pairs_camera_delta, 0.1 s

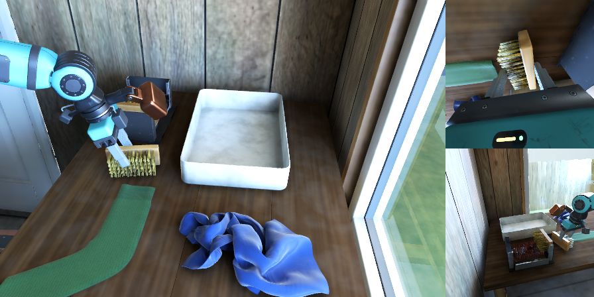R -238 10 872, 28 71 64, -10 -64 76, 57. Base. Camera 587, 3 -81 -59

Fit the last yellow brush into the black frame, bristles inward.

position x=+0 y=-12 z=-9 grip=-10 | base forward=+0 left=+0 turn_left=+0.0
